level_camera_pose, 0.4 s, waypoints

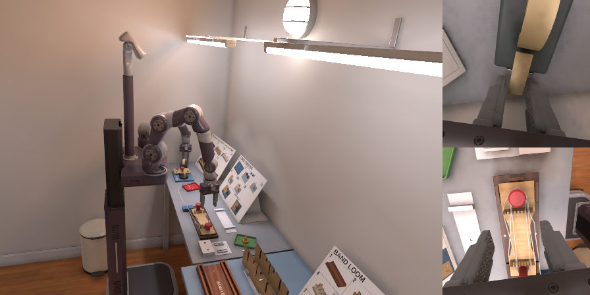R -7 820 1450, 1 100 0, -92 1 -40, 60. L -228 935 2385, 0 99 13, -100 0 3, 28. Base. Camera 992, 2 32 95, 100 -7 0
R498705612501600500408501460060 L443734846500599513400500503028 B500500500

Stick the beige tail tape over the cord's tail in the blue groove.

L443734846500599513400500503016
